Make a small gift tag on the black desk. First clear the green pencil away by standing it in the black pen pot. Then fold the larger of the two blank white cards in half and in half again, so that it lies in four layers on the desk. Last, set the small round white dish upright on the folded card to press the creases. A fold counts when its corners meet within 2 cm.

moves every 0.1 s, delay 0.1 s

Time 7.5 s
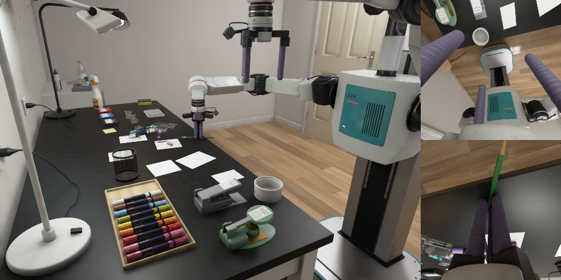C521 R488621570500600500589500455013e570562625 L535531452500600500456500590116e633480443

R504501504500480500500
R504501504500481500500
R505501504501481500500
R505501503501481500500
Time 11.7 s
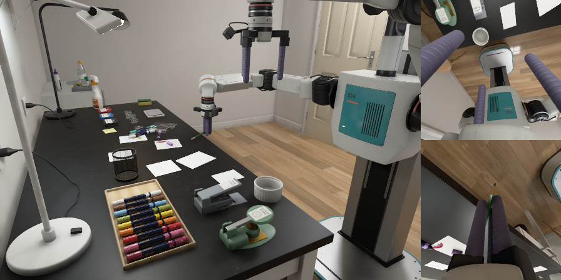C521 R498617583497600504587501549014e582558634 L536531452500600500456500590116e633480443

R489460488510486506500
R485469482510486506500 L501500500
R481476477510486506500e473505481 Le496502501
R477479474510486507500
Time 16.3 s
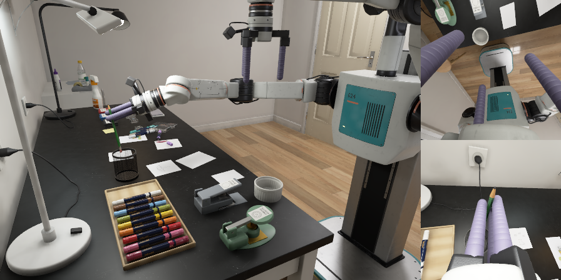C521 R417569471408535484461419544014e538560557 L536531452500600500456500590116e633480443

R505538500501500496500
R504529500500500497500
R503520500500500497500
R503515500501500498514
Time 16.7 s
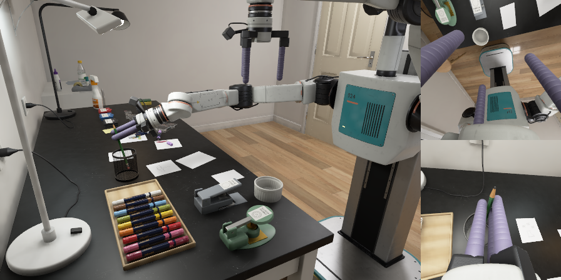C521 R419586471410541484456421543014e538565558 L535531452500600500456500590116e633480443

R502507500 L502499499
R502502499
hold
hold
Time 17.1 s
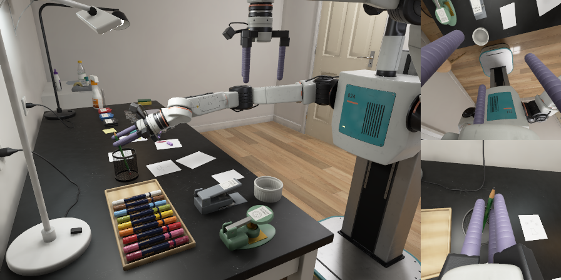C521 R419589471411542484455421542028e538566557 L535531452500600500456500590116e633480443

hold
R501498500
hold
hold
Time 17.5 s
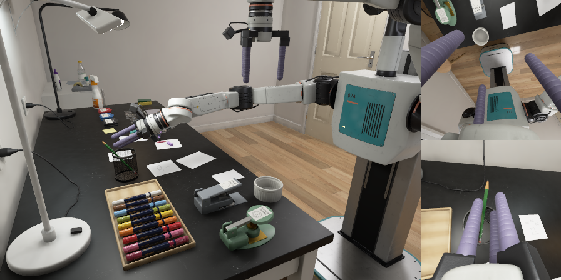C521 R419589471411542484455421542028e538566557 L535531452500600500456500590116e633480443

hold
R511492501
R521486504500500500508
R530482510500501499500
R535484515500501496517
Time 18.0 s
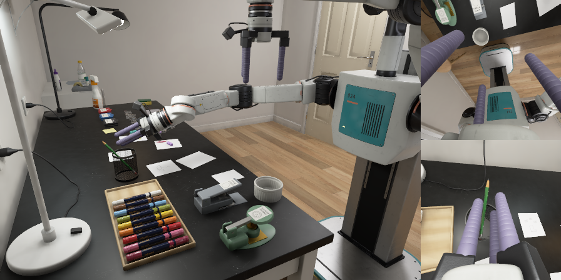C521 R425585472411542484455421542035e538563565 L535531452500600500456500590116e633480443

R533492520500503490500e503492522
R528501524500506485509
R526508526500507483500
R526510528501507483509
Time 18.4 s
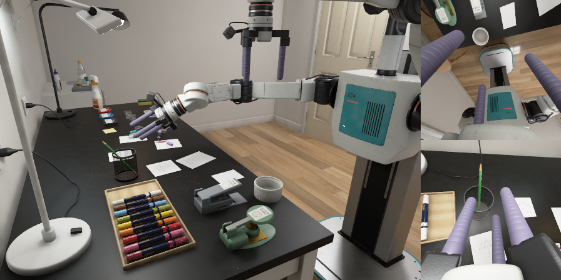C521 R438583482418556489446429546055e540559574 L536531452500600500456500590116e633479443

R526510530501507483500
R527510530500507482509
R527510530500507482500
R527511530501506482509
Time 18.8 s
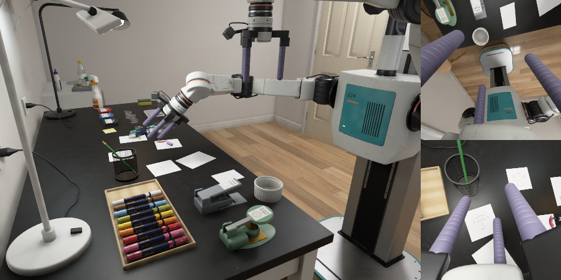C521 R449588494433574497435444552074e542555581 L536531452500600500456500590116e633479443

R527510529501506482500e503496509
R527510529501507482510e503498508
R526511528500507482500
R525512526500507483509
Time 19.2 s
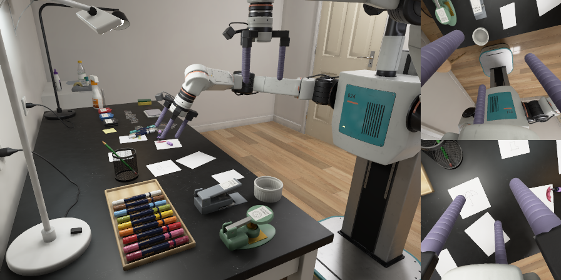C521 R460594507454589503428461558093e543553587 L535531452500600500456500590116e633480443

R524517524501507483500
R522523522501507483510
R519531518500506484500
R517537516500505486504
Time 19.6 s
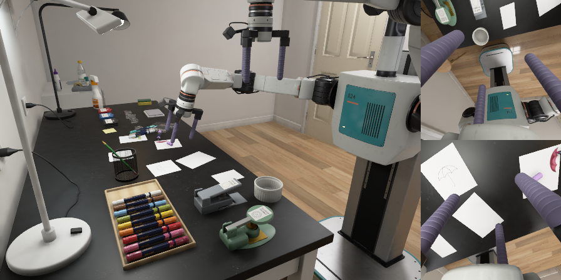C521 R469603517478597506427479565112e545554589 L536531452500600500456500590116e633480443

R512533511501504490500
R507523506500503494500
R504511501500501497500
hold
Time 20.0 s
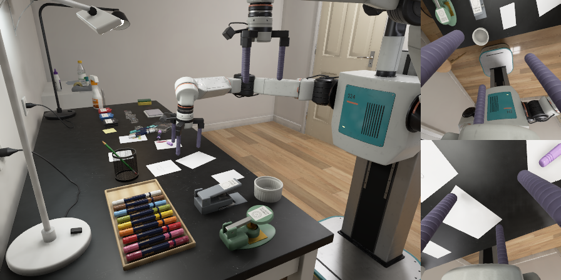C521 R474616522492599507428489569116e545558590 L535531452500600500456500590116e633480443

hold
R501499500
hold
hold
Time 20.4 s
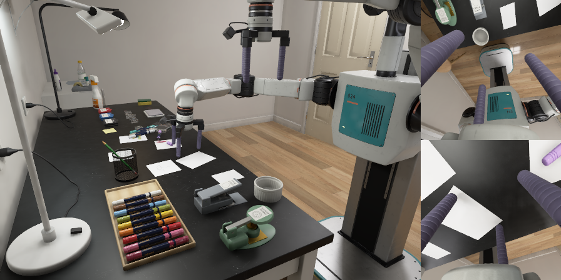C521 R474616521492599507428489569116e545558590 L536531452500600500456500590116e633480443

R501506499
R501513499e499511497
R501515499 Le497500500
R501513500500500500493
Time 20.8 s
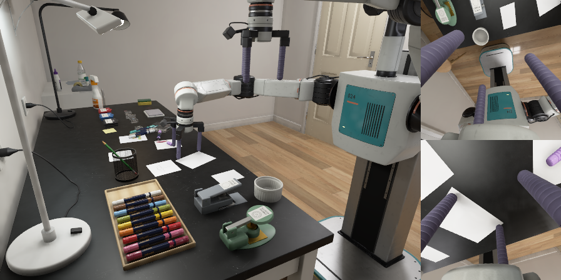C521 R473620521492599507428490569116e544560589 L536531452500600500456500590116e633480443

R502511500
R502511499501500500485
R502511499
R502511500501500501492
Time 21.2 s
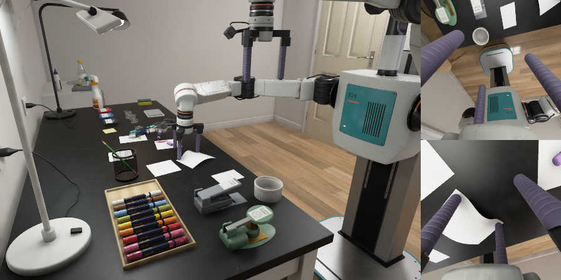C521 R474620521493600506428491569102e544560589 L536531452500600500456500590116e633480443

R503511500
R502511500502500501491
hold
R502510501502501501491
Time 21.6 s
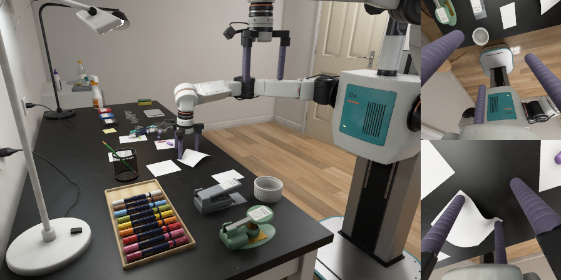C521 R474620520494600506428491569086e544561589 L536531452500600500456500590116e633480443

R503508500
R504504499501500501490
R505501498
R504498498500500500486
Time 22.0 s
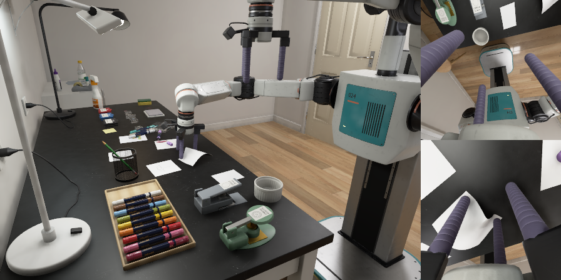C521 R475620519493600506428491569068e544560589 L535531452500600500456500590116e633480443

R504496497499500499500
R504495498499500498484
R505496497498500498500
R505496496498500498477
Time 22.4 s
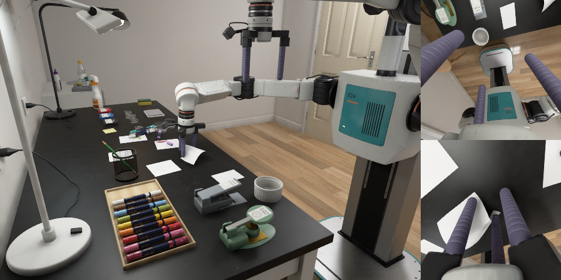C521 R476619518496600504428494569038e544560589 L536531452500600500456500590116e633480443

R505496496497500497500
R505496496497500497500
R504497498
hold
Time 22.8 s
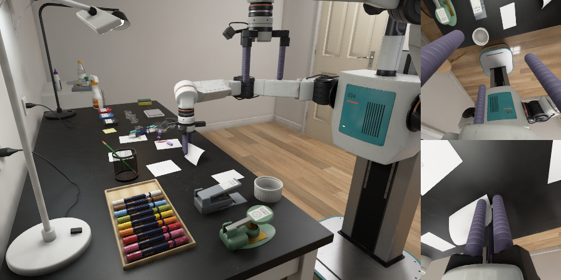C521 R478618517500600500428499569016e545560590 L535531452500600500456500590116e633480443

R501499499
R501499499500500500484
R501499500
R501499500
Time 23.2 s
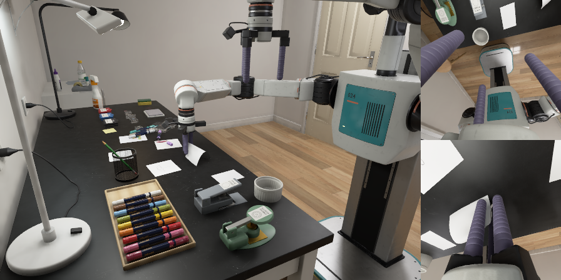C521 R478618517500600500428500569010e544560589 L535531452500600500456500590116e633480443

hold
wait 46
R501499500500500500516
hold
R499499501500500500540
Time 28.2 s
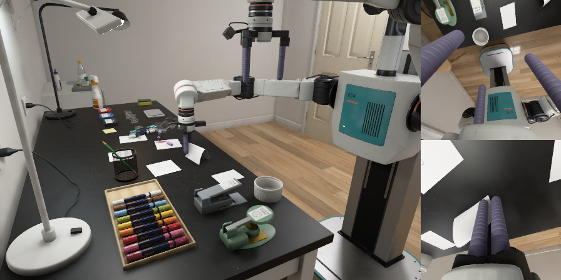C521 R478618517500600500428500569011e544560589 L536531452500600500456500590116e633480443

R498498503
R497497504500500500525e499504497
R496496504
R496497504500500500530
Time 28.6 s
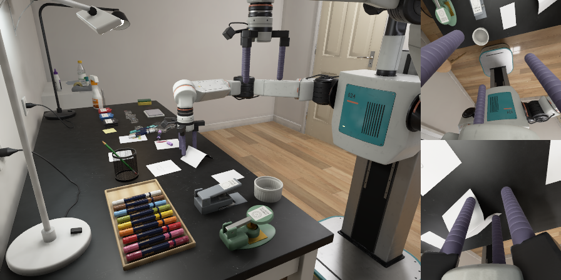C521 R477617518500600500428500569073e544561589 L535531452500600500456500590116e633479443

R497496505
R497495504
hold
hold
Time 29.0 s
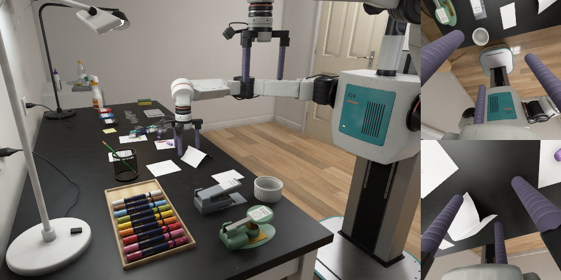C521 R475616520500600500428500569095e544560589 L535531452500600500456500590116e633479443

R501499500
hold
R502499499500501500500
R507498496500506500500
R513498492500511501500
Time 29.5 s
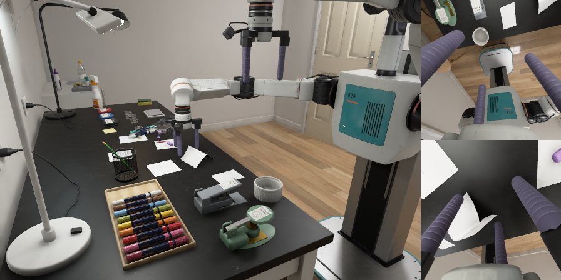C521 R475616520500600500429500570095e544560589 L535531452500600500456500590116e633479443

R517499490500514501500
R519499488500516500500
R519498487500517500500
R520498487500517500500
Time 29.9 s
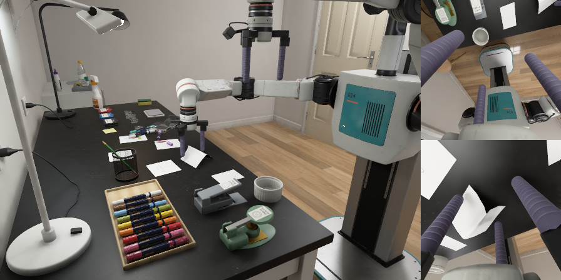C521 R482616515500600500447500585095e545562591 L536531452500600500456500590116e633479443

R520499488500517499500
R518499489500516499500
R514502490500512500500
R510505493500508500480
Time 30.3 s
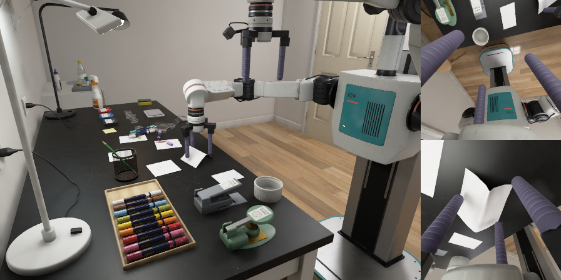C521 R490616510500600500469500595095e545563591 L536531452500600500456500590116e633479443

R504503496500504500500
R500498497500501500465
R499495498
R500495499500500500469
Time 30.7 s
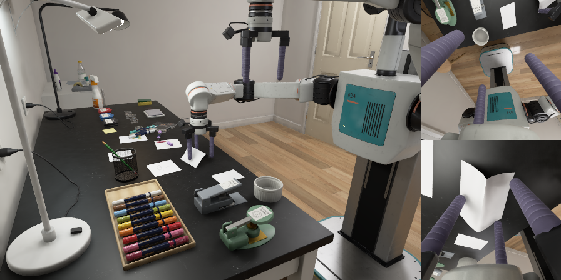C521 R491617509500600500474500597063e545564590 L535531452500600500456500590116e633479443

R500495499
R500496498500500500490
R499496498500500500490
R499495498500500500490
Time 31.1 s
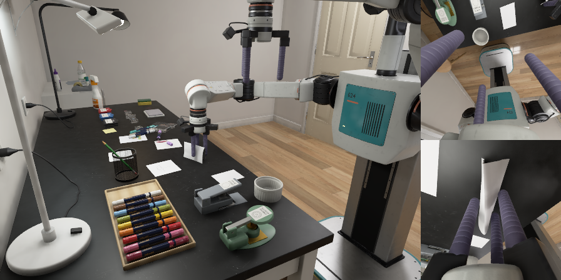C521 R490616508500600500474500597036e544563589 L535531452500600500456500590116e633479443

R500495498500500500490
R501496498500500500490
hold
hold
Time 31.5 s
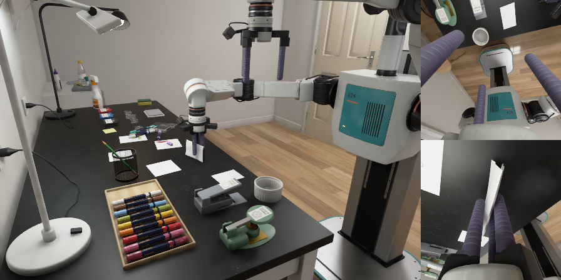C521 R490614507500600500475500597016e544562588 L535531452500600500456500590116e633479443

R500499500500500501492
R501499500500500501492
hold
R501498500500500500495
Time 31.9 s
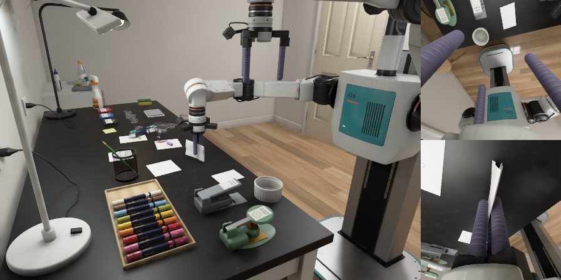C521 R490615508500600500475500597009e544562589 L535531452500600500456500590116e633479443

R501498500500500500495
R501499499
R501499499499500501500
R502499501495500505500
